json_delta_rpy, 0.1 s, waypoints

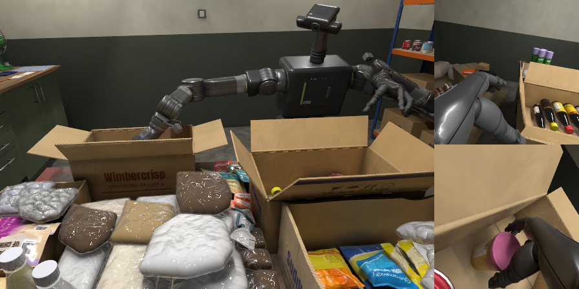R 417 -743 94, -10 -9 -99, 45 -89 3, 90, tips 15 -6 125, 24 99 125, 7 99 125, -10 40 63, -22 39 57. L 485 62 280, 51 -59 -63, -85 -45 -27, 96, tips 15 12 123, 21 -106 124, 4 -106 125, -13 -107 122, -28 -104 102. Camera 1316 -563 577, -90 8 -42, 10 99 -2

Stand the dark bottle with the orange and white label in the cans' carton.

{"right": {"position": {"x": 0.1, "y": 0.1, "z": 30.0}, "rotation": {"roll": -0.2, "pitch": -0.1, "yaw": 0.0}, "thumb": {"thumb_x": -0.1, "thumb_y": 0.0, "thumb_z": 0.0}, "index": {"index_x": 0.0, "index_y": 0.2, "index_z": -0.1}, "middle": {"middle_x": -0.1, "middle_y": 0.2, "middle_z": 0.0}, "ring": {"ring_x": 0.0, "ring_y": 0.0, "ring_z": 2.0}, "little": {"little_x": 1.2, "little_y": 0.0, "little_z": 2.5}}, "left": {"position": {"x": 0.1, "y": 0.0, "z": 0.0}, "rotation": {"roll": -0.1, "pitch": -0.1, "yaw": 0.0}}}
